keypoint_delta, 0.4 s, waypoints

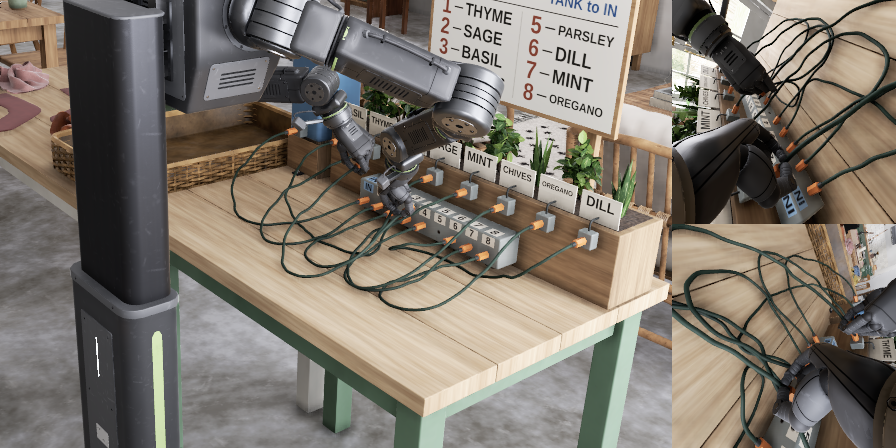R 166 737 1764, 45 89 3, -55 26 80, 0, tips 13 33 90, 16 46 91, 6 38 53, -8 36 47, -18 35 43. L 68 698 1915, 8 89 44, -75 -23 62, 0, tips 15 -32 90, 16 -46 91, 6 -38 53, -9 -36 47, -18 -35 43. Base. Camera 826, 2 39 92, 100 -4 0

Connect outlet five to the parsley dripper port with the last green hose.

R541553516501501505493503510t505521486i505480485m500499501r499500500l500500500 L549505521511500500512503489t504479485i505520485m500501501r500501500l501501501 B500500500
